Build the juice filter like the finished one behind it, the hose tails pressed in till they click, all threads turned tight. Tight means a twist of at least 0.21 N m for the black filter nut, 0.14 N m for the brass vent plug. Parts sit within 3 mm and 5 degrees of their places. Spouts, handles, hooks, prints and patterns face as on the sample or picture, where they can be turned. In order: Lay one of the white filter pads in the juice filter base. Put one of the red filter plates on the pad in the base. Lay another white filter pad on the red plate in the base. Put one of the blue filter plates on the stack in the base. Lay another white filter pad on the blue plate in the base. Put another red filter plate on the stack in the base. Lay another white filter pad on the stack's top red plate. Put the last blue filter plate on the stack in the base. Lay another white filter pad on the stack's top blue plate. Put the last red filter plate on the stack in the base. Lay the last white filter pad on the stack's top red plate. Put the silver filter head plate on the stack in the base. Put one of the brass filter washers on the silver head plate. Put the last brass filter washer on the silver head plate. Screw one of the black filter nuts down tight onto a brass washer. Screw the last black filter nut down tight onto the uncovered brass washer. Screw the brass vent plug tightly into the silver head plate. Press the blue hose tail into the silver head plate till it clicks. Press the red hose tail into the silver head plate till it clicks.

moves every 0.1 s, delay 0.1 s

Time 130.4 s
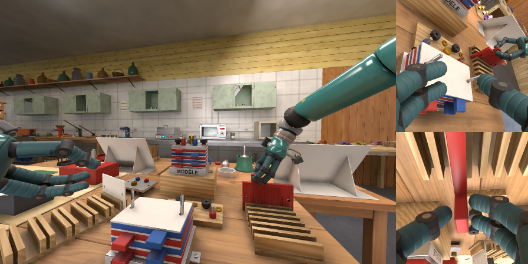C501 R551538360451586509481500402017t500482645i512515646m488517646e589462284 L449518311564536567566428476029t500524645i512477647m488477647e367453228 E501501

R501498500t500499501i500500501m500500501 L482485509512516531500
R501492500t500511495i500489496m500490496 L483486510512516531500
R500484500t500523486i500479490m500479490 L484487510512516530500
R500475500t500530480i500474486m500474486 L484489510513517530500
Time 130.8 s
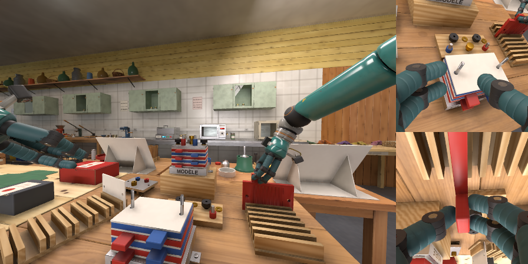C501 R551537360451586509481500402008t500488644i512513645m488513646e589462284 L440511316558555560580475445029t500524645i512477647m488477647e366451223 E501501

R500470500t500530480m500475487 L484490510513517530500
R500472500t500530481i500475487 L486491510512517528500
R500479500 L487493510510515525500
R500489500t500529482 L491495508507511519500
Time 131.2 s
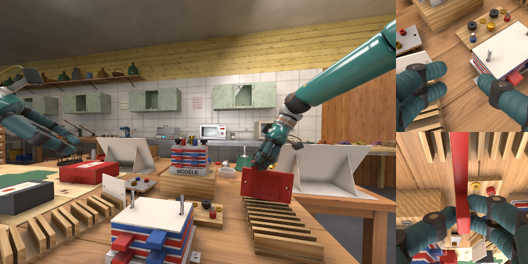C501 R551526360451587509481500402005t500489643i512512645m488511645e590455283 L433506320546567558564520426029t500524645i512477647m488477647e367450224 E501501

L494496506505507513500
L497498503502504507500
hold
hold
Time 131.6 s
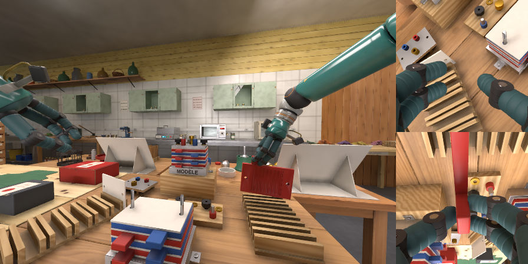C501 R551523360451587509481500402005t500489643i512512645m488511645e590454282 L430505323539571558549537421029t500524645i512477647m488477647e367449226 E501501

hold
B499501498
B497504492
B493509483
B489514474
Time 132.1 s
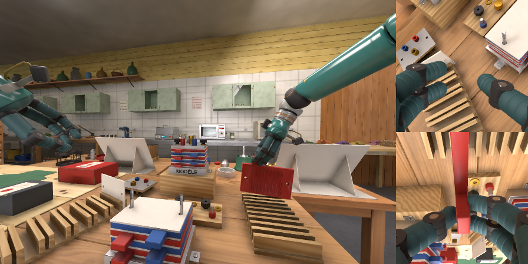C501 R551523360451586509481500402005t500489643i512512645m488511645e589454282 L430504323539572558548538421029t500524645i512477647m488477647e367449226 E501501

B486519466
B483523458
B480527450
Ri500474486 B478530444
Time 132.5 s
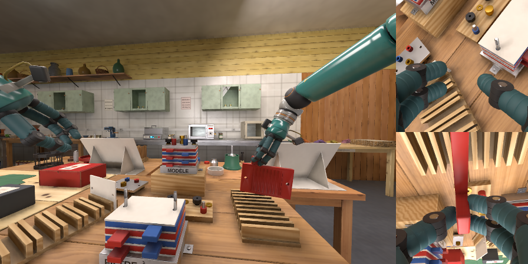C501 R551523360451586509481500402005t500489643i512512645m488511645e589454282 L430504323539572558549538421029t500524645i512477647m488477647e367449226 E501501

B476533438
L499500499 B475536434
B473538431
B472539428
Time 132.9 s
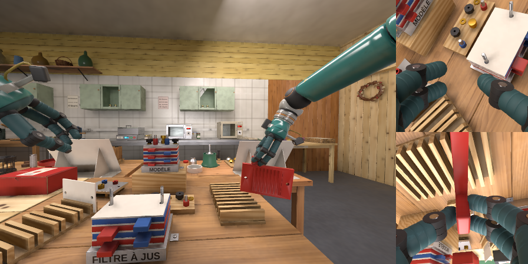C501 R551523360451586509481500402005t500489643i512512645m488511645e589454282 L430504323539572558549538421029t500524645i512477647m488477647e367449226 E501501

B472540427
B472540426
B473539428
B474538431
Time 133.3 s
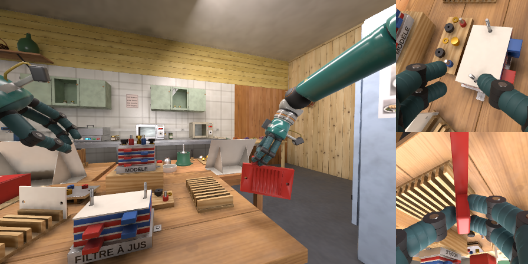C501 R551523360451586510481500402005t500489643i512512645m488511645e590454282 L430504323539572558549538421029t500524645i512477647m488477647e367449226 E501501

B474537434
B476534438
B478531443
B480527449
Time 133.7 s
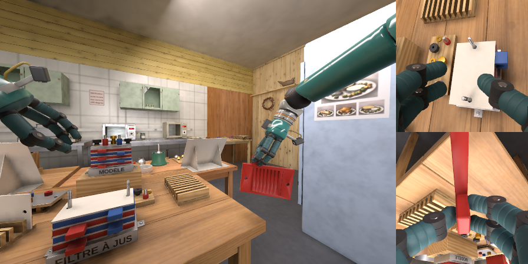C501 R551523360451586509481500402005t500489643i512512645m488511645e590454283 L430505323539572558549537421029t500524645i512477647m488477647e367449226 E501501

B483523457
B486518464
B489514473
B492510482
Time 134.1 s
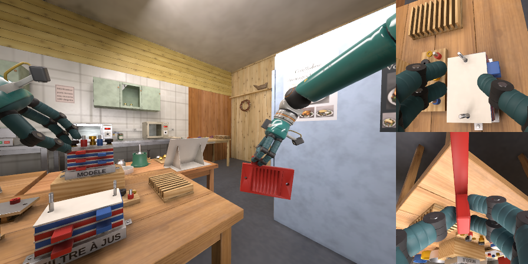C501 R551523360451586509481500402005t500489643i512512645m488511645e590454282 L430505323539572558549538421029t500524645i512477647m488477647e368449226 E501501

B496505491
hold
hold
hold
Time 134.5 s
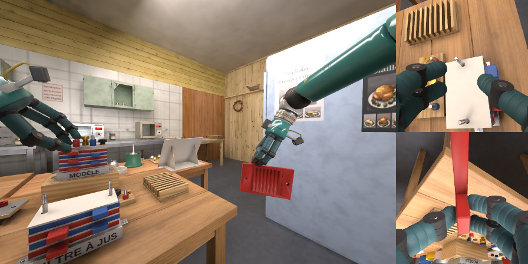C501 R551523360451587510481500402005t500489643i512512645m488511645e590454283 L430505323539572558549538421029t500524645i512477647m488477647e368449226 E501501

hold
hold
hold
hold
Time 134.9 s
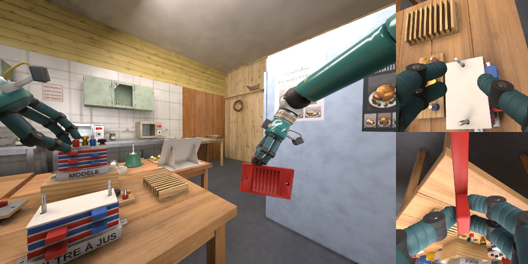C501 R551523360451587509481500402005t500489643i512512645m488511645e590454282 L430505323539572558549538421029t500524645i512477647m488477647e367449226 E501501

R499499500
R493497497502498501500
R485493494505496502500
R473489490508494503500
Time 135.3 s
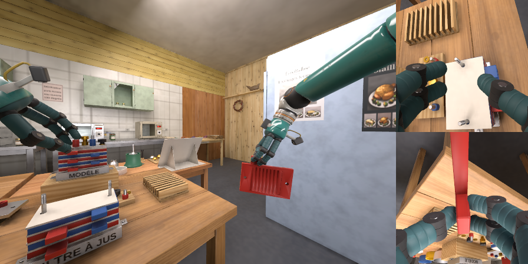C501 R550523360450586510482501402005t500489643i512512645m488511645e590453282 L430505323539572558549538421029t500524645i512477647m488477647e367449226 E501501

R463484487511493504500
R455483484513492504500t500528483i500473485
R452483482515491505500
R450484481516491505500
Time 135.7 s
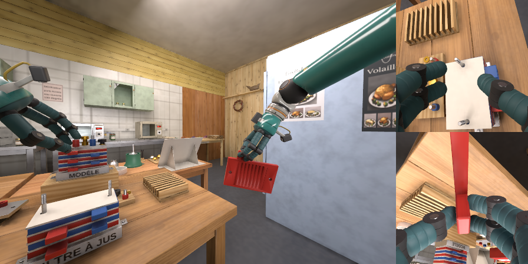C501 R538518356445582516490512401005t500489643i512512645m488511645e594446278 L430505323539572558549538421029t500524645i512477647m488477647e367449226 E501501

R451486481517491504500
R451488481518492504500
R450491480519492504500
R450494480520493505500
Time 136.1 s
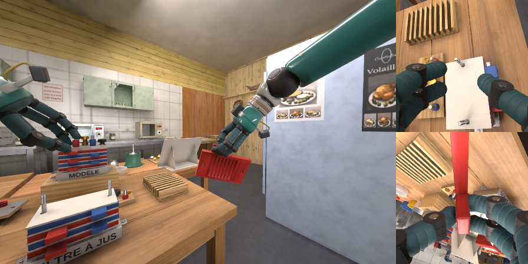C501 R514511347436572529502539408005t500489643i512512645m488511645e594440275 L430505323539572558549538421029t500524645i512477647m488477647e367449226 E501501

R450497480520493505500
R450501480521494505500
R449503480522494506500
R449506480521494507500e467508514
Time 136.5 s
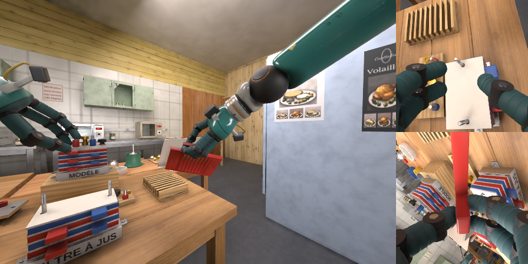C501 R495510339429559539507561421005t500489643i512512645m488511645e586437277 L430505323539572558549538421029t500524645i512477647m488477647e367449226 E501501

R451509481521494507500
R451512482522494507500
R451515482521493507500
R451516482521493507500e459536515
